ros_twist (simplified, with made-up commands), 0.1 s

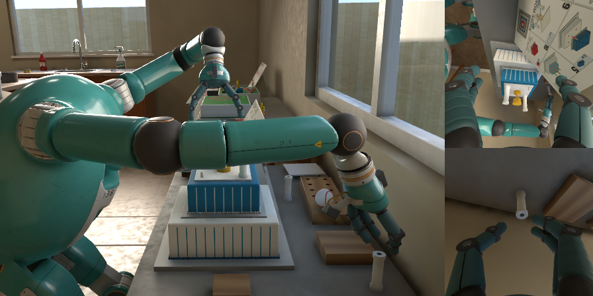R 751 -362 109, 39 15 -91, -37 93 0, 41, tips 0 -29 145, 12 28 146, -12 28 146. L 428 97 270, 4 -42 -91, 100 10 0, 126, tips 0 73 145, 12 -71 146, -12 -71 146. Base. Camera 474 -1049 474, -2 97 -26, 100 2 -2

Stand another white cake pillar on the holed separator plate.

right_twist: {linear: {x: -0.003, y: 0.008, z: -0.041}, angular: {x: 0.00, y: 0.00, z: 0.00}}
right_gripper: {position: 0.033}
right_thumb: {thumb_x: 0.000, thumb_y: 0.000, thumb_z: 0.000}
right_index: {index_x: 0.000, index_y: 0.000, index_z: 0.000}
right_middle: {middle_x: 0.000, middle_y: -0.010, middle_z: 0.000}
left_twist: {linear: {x: 0.000, y: 0.000, z: 0.000}, angular: {x: 0.00, y: 0.00, z: 0.00}}
left_gripper: {position: 0.126}
left_thumb: {thumb_x: 0.000, thumb_y: 0.000, thumb_z: 0.000}
left_index: {index_x: 0.000, index_y: 0.000, index_z: 0.000}
left_middle: {middle_x: 0.000, middle_y: 0.000, middle_z: 0.000}
cmd_vel: {linear: {x: 0.000, y: 0.000}, angular: {z: 0.00}}
